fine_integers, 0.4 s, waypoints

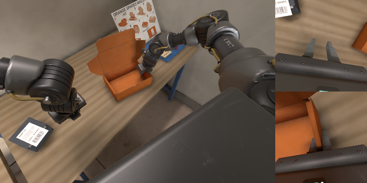R 618 -395 26, 37 0 -93, 1 -100 0, 9. L 460 59 181, 36 10 -93, 26 -97 0, 32. Base. Camera 111 -38 686, 49 -30 -82, -53 -85 0
61845,-39518,2557,-30811,-145,-5968,927,46042,5887,18063,-30105,-3968,-5797,3171,0,0,0

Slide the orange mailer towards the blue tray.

63178,-43419,2557,-30913,446,-6159,700,46075,5961,17922,-30063,-3936,-5880,3171,0,0,2
